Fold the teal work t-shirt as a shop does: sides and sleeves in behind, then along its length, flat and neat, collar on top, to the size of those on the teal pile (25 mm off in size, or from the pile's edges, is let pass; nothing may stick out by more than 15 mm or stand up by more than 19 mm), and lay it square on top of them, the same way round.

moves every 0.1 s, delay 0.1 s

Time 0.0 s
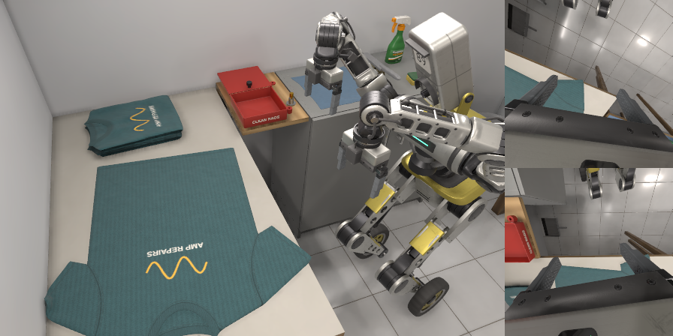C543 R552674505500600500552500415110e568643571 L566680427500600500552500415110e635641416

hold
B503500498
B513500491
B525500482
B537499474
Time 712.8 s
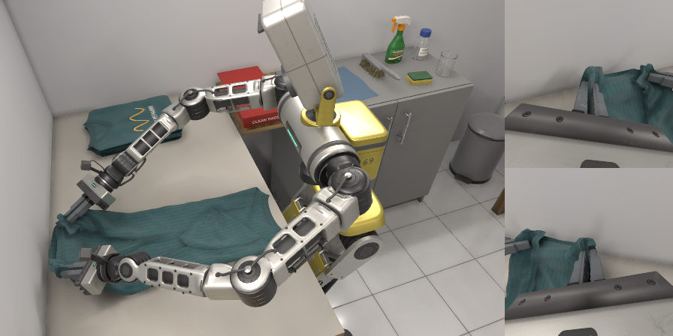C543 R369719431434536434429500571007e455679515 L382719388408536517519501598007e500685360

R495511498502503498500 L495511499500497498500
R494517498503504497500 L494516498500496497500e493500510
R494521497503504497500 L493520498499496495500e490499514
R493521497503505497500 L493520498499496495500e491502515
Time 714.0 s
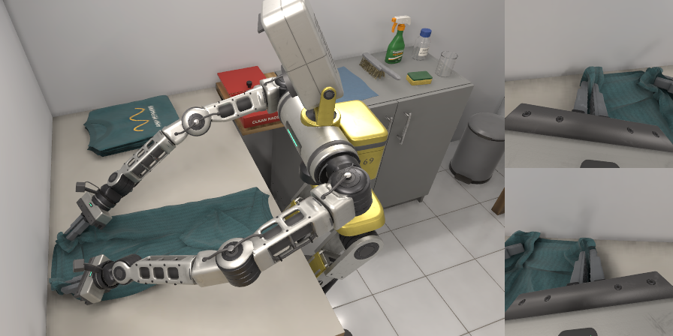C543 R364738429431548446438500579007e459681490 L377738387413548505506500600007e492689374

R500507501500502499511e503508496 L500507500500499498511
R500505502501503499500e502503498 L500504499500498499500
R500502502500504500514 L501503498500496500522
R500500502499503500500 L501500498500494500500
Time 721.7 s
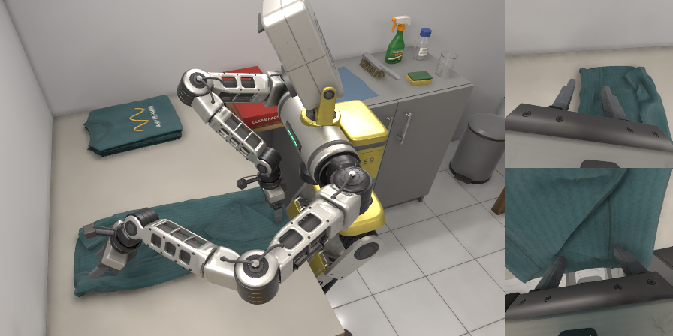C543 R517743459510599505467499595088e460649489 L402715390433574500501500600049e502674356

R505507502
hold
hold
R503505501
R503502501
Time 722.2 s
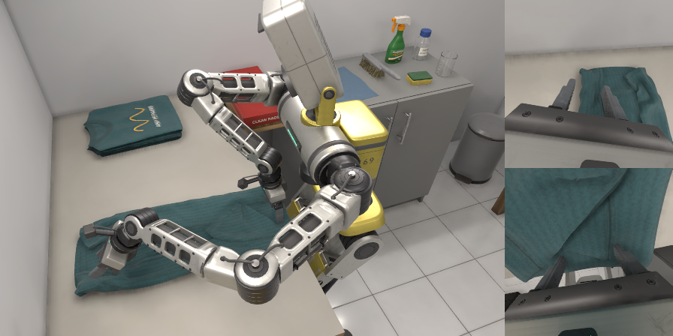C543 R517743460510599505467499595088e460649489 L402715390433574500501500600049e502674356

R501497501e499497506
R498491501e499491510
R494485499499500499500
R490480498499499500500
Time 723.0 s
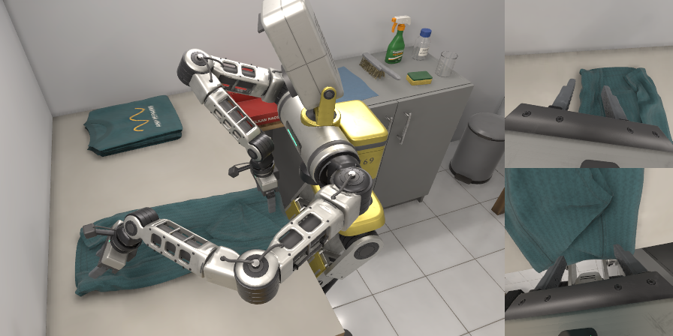C543 R507729459508600502465501594083e460638504 L402715390433574500501500600049e502674356

R460477495497497506500
R456478494497497507495
R453481494497497508500
R451484494497497508495
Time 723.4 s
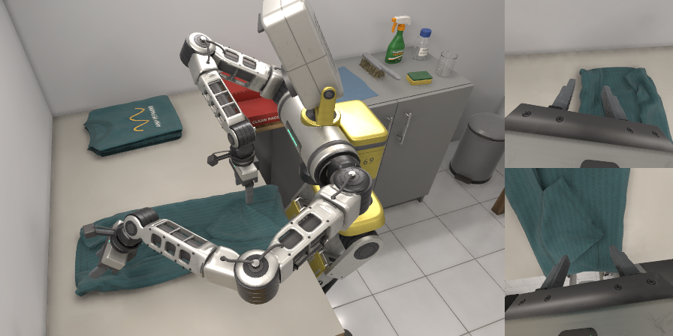C543 R488719457498600498461501592074e462634517 L402715390433574500501500600049e502674356

R450487493496496508500e504497519
R449489492496496508495
R449491492496497509500
R449493492496497509495
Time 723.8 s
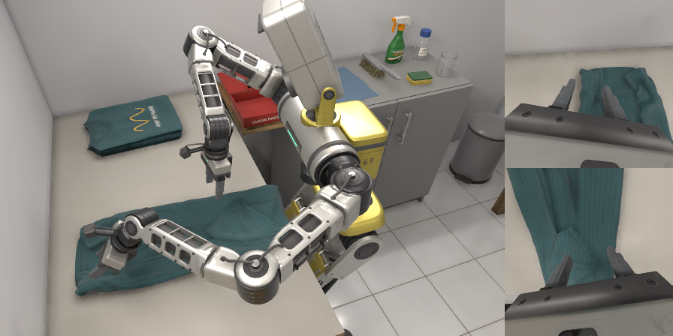C543 R466713454486599492456501590064e463634525 L402715390433574500501500600049e502674356

R449495491495497509500
R449497490495497509496e498506504
R448499490495497509500e497506501
R449500489495497509495e495510499
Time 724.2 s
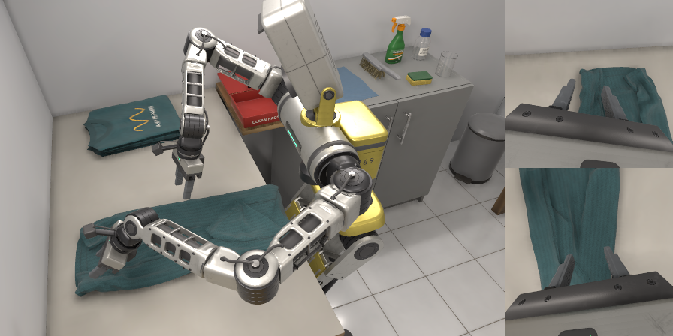C543 R443712450474595484451502587055e461637527 L402715390433574500501500600049e502674355

R449502489495497509500e494512498
R449505488494497509496e494513496
R450506488494497509500e494514493
R452508488494497509497e493517491
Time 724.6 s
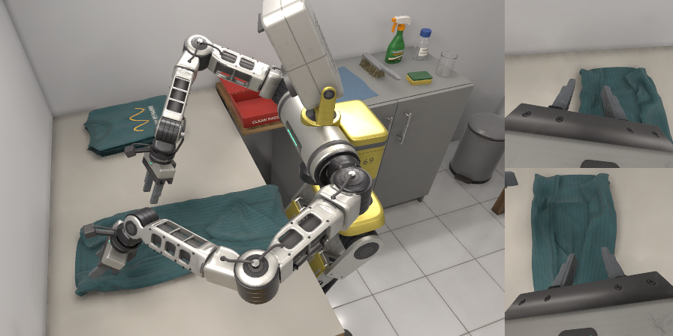C543 R420713445463589475447502585046e459643525 L402716390433574500501501600049e502674356

R455510487494498508500e493517490
R459510487494498508497
R464511488495498508500
R470511489496499506500
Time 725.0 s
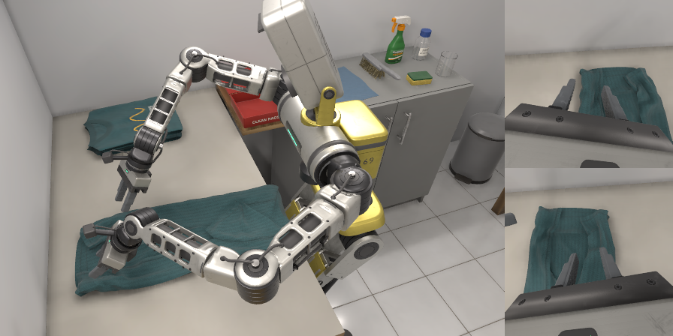C543 R401718440453582467444501583040e456650521 L402715390433574500501501600049e502674356

R475511490496499505500
R480510491496499505500
R484509493497499504500
R488507495498499503497
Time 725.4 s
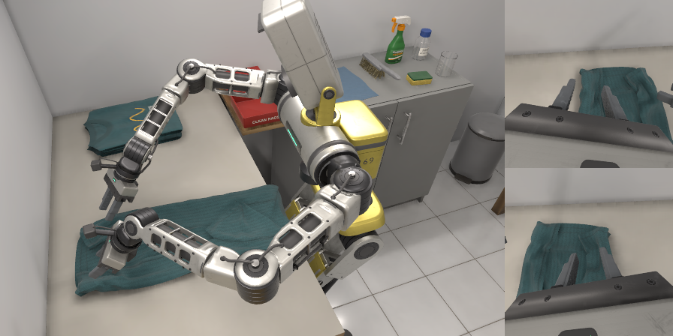C543 R392722437448577463443502582040e454657516 L402715390433574500501501600049e502674356

R492505497498500502500
R495503498
hold
hold
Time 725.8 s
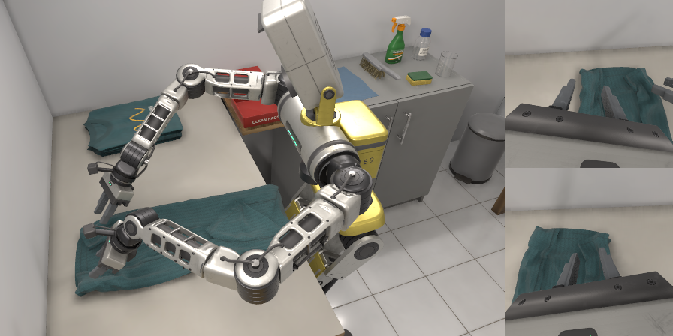C543 R389724436447576461443502582037e454659515 L402715390433574500501500600049e502674356

R500500500
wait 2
R499501497500499501500
R498501493500498501497
R495503488500497501500
R494505483499496502497
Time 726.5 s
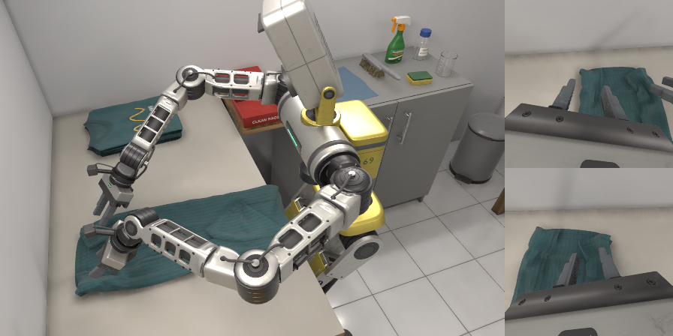C543 R388724434447575460441501581034e454660512 L402715390433574500501500600049e502674356

R493509480499495503500
R492512480499495503500
R494517485499496502500
R496521490499497502500
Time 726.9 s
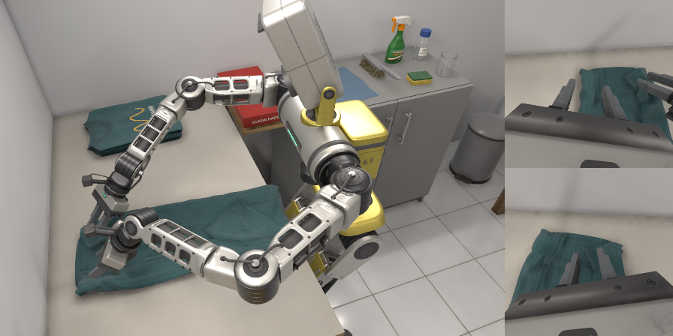C543 R385729425447573456435500576031e454667505 L402715390433574500501500600049e502674356

R498522494
R499520497
R499515500
R500509500
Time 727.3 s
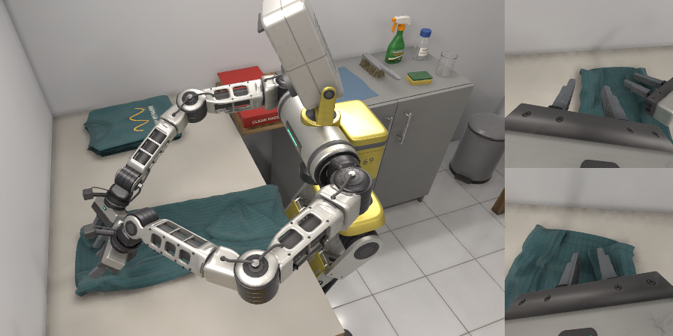C543 R384738423447572454434500575031e455674501 L402715390433574500501500600049e502674356

hold
R500501500
hold
R500500500500500500489
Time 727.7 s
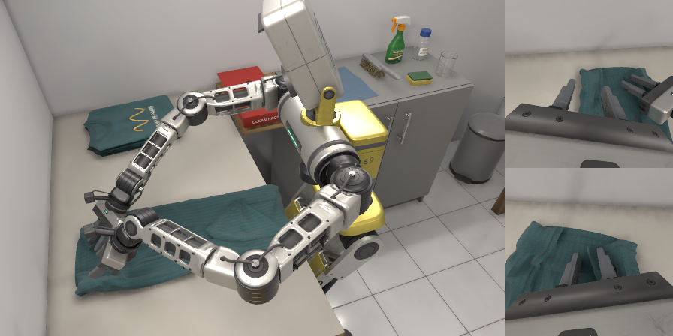C543 R384740423447571454434500575031e455674501 L402715390433574500501500600049e502674356

hold
hold
hold
R500500501500500500490
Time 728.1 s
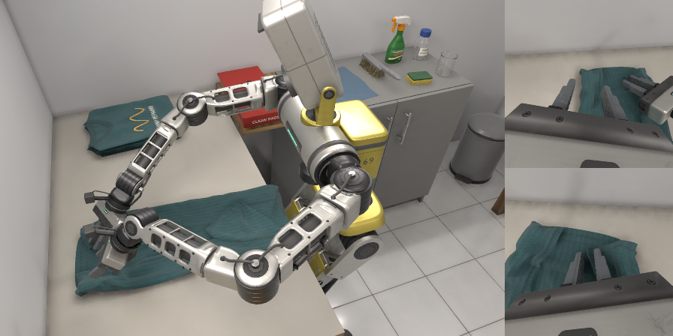C543 R384740423447571454434500575020e455674501 L402715390433574500501500600049e502674356

hold
hold
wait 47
R500500500500500500495
R500500500500500500495
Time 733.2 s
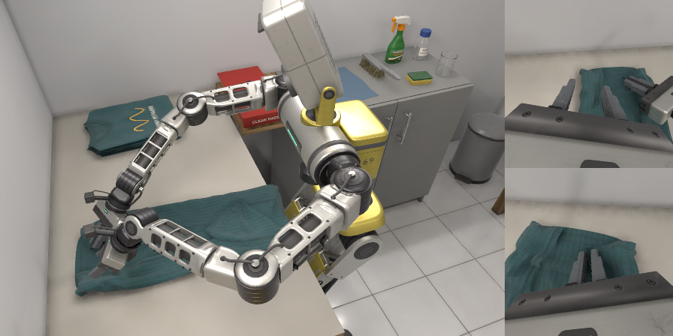C543 R384740423447571454434500575007e455674501 L402715390433574500501500600049e502674356

hold
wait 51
R499497500
R498493502
R496488506
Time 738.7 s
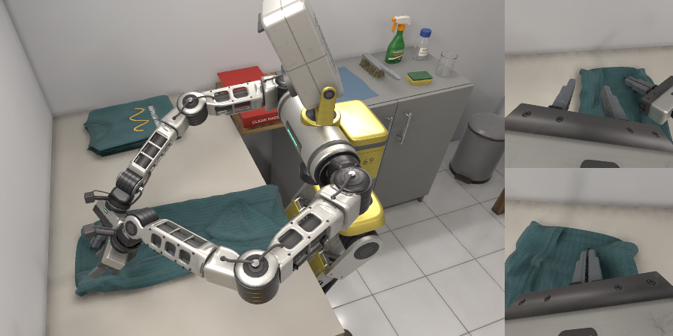C543 R384739423447571454434500575002e455673502 L402715390433574500501500600049e502674356

R495485509500501500500
R493484512499502501500
R491485515499503501500e498487511
R491487516499503501500
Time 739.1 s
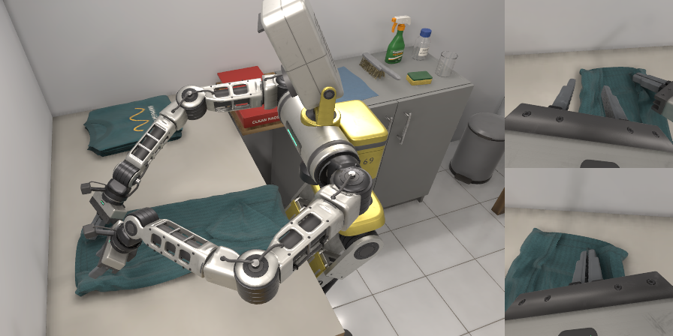C543 R381732428446571455436500577002e454669506 L402715390433574500501500600049e502674356

R491489516499503501500
R494493512499502501500
R496496508500502501500
R498498503500501500500
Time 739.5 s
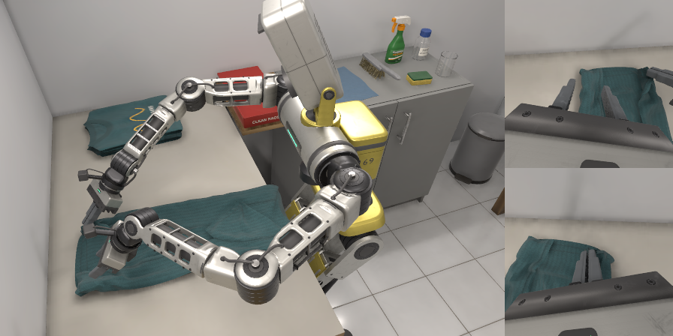C543 R378728434443569456439500579002e454666510 L402715390433574500501500600049e502674355

R499499501
hold
hold
L498501501
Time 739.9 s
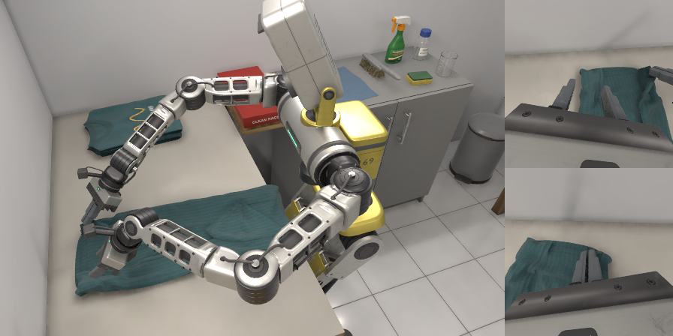C543 R378728435443569456439500579002e454666511 L402715390433574500501500600049e502674355

L495503503500499501497
L491506505500498501500
L487508507500498502497
L484511510500497502500
